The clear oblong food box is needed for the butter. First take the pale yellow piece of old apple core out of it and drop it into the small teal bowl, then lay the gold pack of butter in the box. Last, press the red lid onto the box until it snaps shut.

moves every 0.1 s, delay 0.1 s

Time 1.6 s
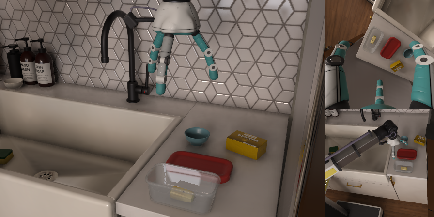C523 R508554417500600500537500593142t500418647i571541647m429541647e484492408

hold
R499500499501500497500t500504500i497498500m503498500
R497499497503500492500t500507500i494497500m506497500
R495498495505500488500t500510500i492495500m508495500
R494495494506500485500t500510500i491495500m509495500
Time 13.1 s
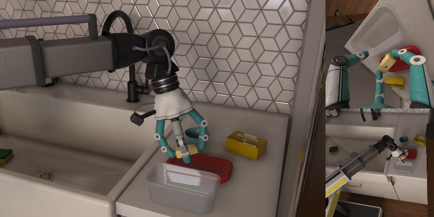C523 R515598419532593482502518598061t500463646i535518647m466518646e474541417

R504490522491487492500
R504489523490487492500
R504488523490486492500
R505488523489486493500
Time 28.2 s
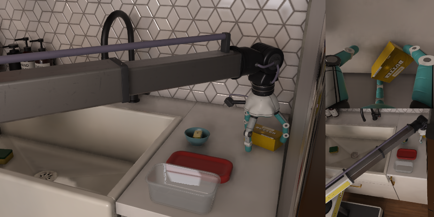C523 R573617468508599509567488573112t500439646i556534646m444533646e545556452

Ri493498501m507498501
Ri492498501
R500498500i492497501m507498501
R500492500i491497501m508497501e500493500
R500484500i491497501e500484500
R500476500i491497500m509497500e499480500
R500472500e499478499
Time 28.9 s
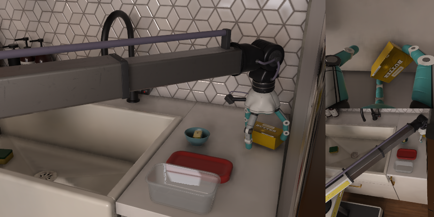C523 R573614468508599509567488573111t500439646i556532647m444532646e545553452

R500471500i490497500m510498500e498478498
R499472499m510498501e499478499
R499476499i489498501m511498501e500478500
R500484500e501485501
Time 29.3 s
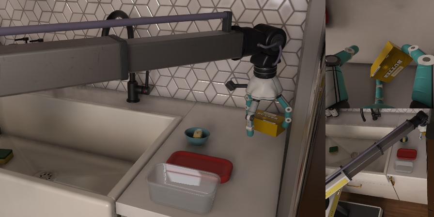C523 R573604468508599509567487573110t500438646i556531646m444531646e545543452

hold
Ri488498501m512499501
hold
Rm513499501
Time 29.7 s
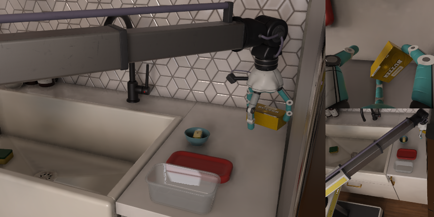C523 R573600468508599509567488573110t500438646i556531646m444531646e545539452

Ri487498500
R493500492500499500500
R483500481500497500500m514498500
R474499471500495500500i486499500
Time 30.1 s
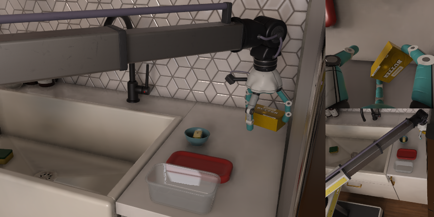C523 R570600465508599509566488574110t500438646i555531646m444531646e542539449

R468499465500494500500m515498500
R466499461500494500500
R465500460500494500500m516498500
R465500461500494500500i485498501
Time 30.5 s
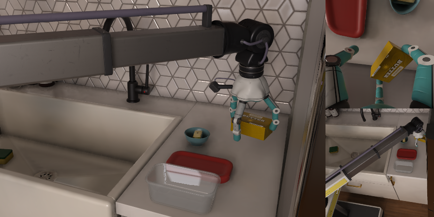C523 R557600451507599509560489579110t500438646i556531646m445531646e532539438

R466499462500494500500i484498501
R466499461501494500500m516498501
R465500462501494500500
R465500461500494500500i483498500m517498500
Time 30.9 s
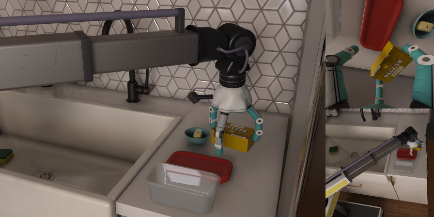C523 R542600434506599510552488584110t500438646i556531646m445531646e516539421

R466500462500494500500i483498500m517498500
R466500461500494500500i482498500
R466500461500494500500m518498500
R465500462500494500500
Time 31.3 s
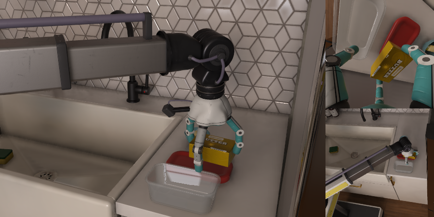C523 R527600417505599511544488589109t500438646i555531646m445531646e501539405

R465500462500494500500i481498500
R470500466500494500500m519498500
R478500474500496500500
R487500485500498500500i480498500
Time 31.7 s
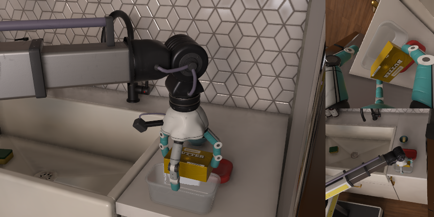C523 R512600402504599511536488592109t500438646i555531646m445531646e486539391

R495500494
R499500499m520497500
Ri479498500
hold
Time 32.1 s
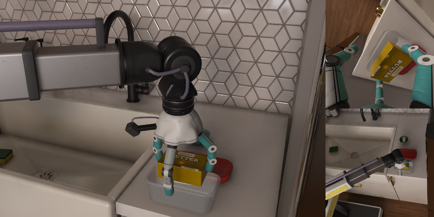C523 R510600400504599511535488593109t500438646i555531646m445531646e483539387

Rm521497500
R500502500i478498500
R500509500e500509500
R500518500i478497500m522497500e500517500
R500524500e500522501
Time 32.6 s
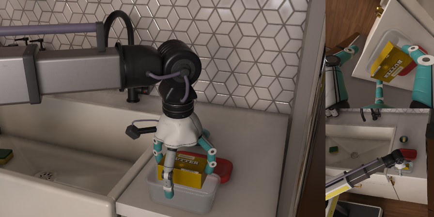C523 R510603400504599511535488593110t500438646i555532646m445531646e483540387

R500527500e500522501
R500526500i477497499e500522501
R500524500m523497499e500522500
R499517500e499518499
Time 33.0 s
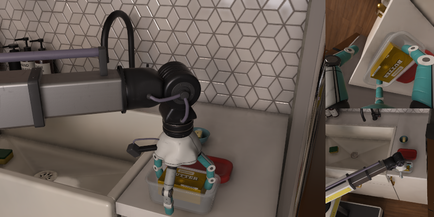C523 R510614400504599511535488593109t500438646i555532646m445531646e483553388

Ri476496499
Rm524497499
hold
hold
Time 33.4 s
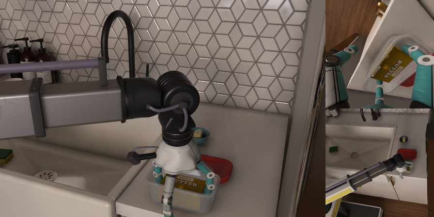C523 R510616400504599511535488593109t500438646i555531646m445531646e483555387

Rt500498500i477497500m524498500
Rt500495500i480499501m521500501
Rt500492500i483501502m517502502
Rt500491500i486502503m514503503
Rt500494500i487502503m513502503
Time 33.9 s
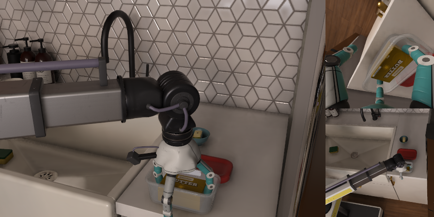C523 R510616400504599511535488593114t500434646i555533647m445533647e483555387

Ri489501502m512501502
Ri490501501m510501501
Ri491501501m509500501
Ri493501501m508500501
Ri494501501m506500501
